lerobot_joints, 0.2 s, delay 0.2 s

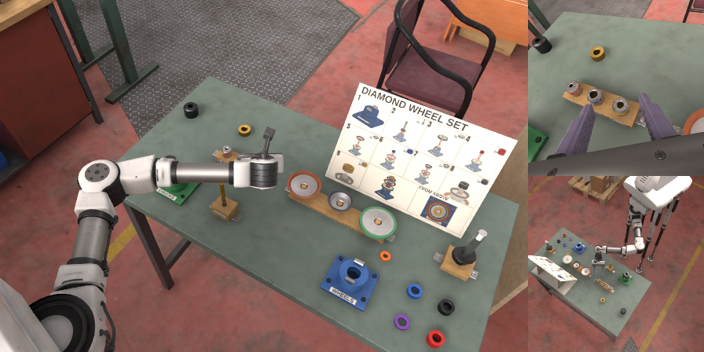R joints -55 91 91 101 139 92 -91, 864 169 122, 51 57 -65, 73 -69 -2, 56. Torso joints 668. Base. Camera 331 -361 1007, 44 42 -79, 69 -72 0
{"j1.pos": -55.4, "j2.pos": 90.5, "j3.pos": 90.7, "j4.pos": 101.2, "j5.pos": 139.4, "j6.pos": 92.1, "j7.pos": -91.1, "grip.pos": 51, "t1.pos": 668.0, "forward.pos": 0.0, "left.pos": 0.0, "turn_left.pos": 0.0}

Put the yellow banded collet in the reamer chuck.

{"j1.pos": -53.7, "j2.pos": 89.1, "j3.pos": 92.2, "j4.pos": 98.0, "j5.pos": 141.5, "j6.pos": 92.6, "j7.pos": -94.1, "grip.pos": 51, "t1.pos": 668.0, "forward.pos": -0.1, "left.pos": 0.1, "turn_left.pos": 0.0}
